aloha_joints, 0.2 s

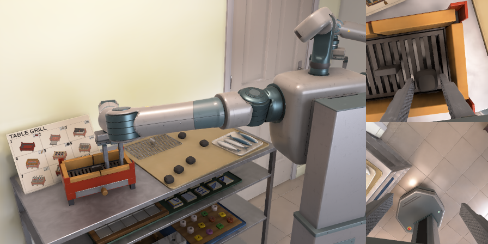R joints 120 67 -90 132 -62 102 -72, 394 -330 370, 0 0 -100, -64 -77 0, 128. L joints 105 91 -117 96 -92 78 11, 429 674 105, 0 0 -100, 11 -99 0, 49. Torso joints 789. Base. Camera -904 812 873, 87 -29 -40, -32 -95 -1
[1.833, 1.589, -2.040, 1.671, -1.600, 1.361, 0.196, 0.39, 2.101, 1.169, -1.578, 2.302, -1.091, 1.785, -1.261, 1.00, 0.789, 0.000, 0.000, 0.000]

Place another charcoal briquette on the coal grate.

[1.881, 1.588, -1.953, 1.717, -1.590, 1.497, 0.240, 0.39, 2.101, 1.169, -1.578, 2.302, -1.091, 1.785, -1.262, 1.00, 0.789, 0.000, 0.000, 0.000]
